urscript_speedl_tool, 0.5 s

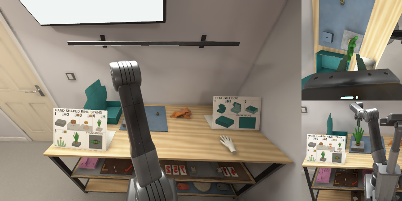R -178 398 717, 1 100 0, 27 0 -96, 27. Base. Camera 722, 0 54 84, 100 0 0

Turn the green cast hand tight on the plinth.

speedl(in_tool([0.002, -0.001, 0.016, 0.00, -0.01, -0.03]), a=5)
rq_move(192)
set_base([0.000, 0.000, 0.000])
